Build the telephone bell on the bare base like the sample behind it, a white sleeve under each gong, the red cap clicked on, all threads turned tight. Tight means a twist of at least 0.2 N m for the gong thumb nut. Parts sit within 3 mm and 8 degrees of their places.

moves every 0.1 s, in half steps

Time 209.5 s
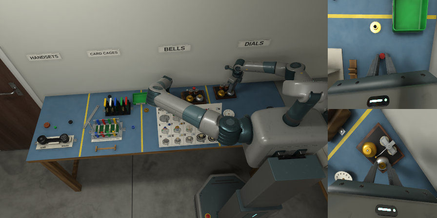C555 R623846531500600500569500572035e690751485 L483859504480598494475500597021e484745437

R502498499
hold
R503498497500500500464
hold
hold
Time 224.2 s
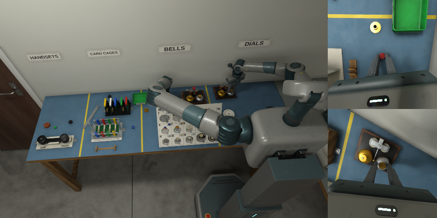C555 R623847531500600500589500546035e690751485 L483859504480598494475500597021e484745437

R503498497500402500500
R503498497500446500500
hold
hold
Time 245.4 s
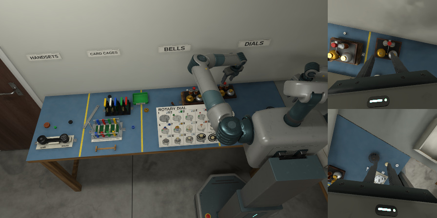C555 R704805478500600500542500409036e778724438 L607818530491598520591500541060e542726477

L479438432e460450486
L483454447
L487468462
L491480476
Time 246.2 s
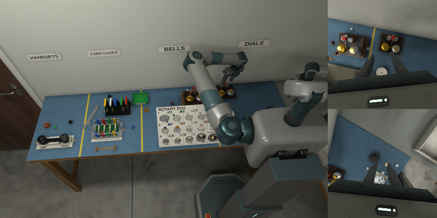C555 R705806478500600500542500409036e778724438 L604808519491598519591500541060e535718474

hold
hold
hold
hold
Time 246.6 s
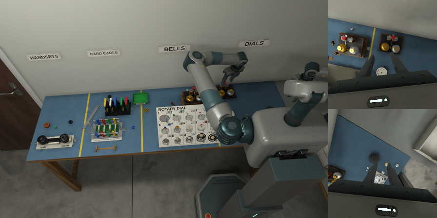C555 R705806478500600500542500409036e778724438 L604808519491598519591500541060e535718474

done
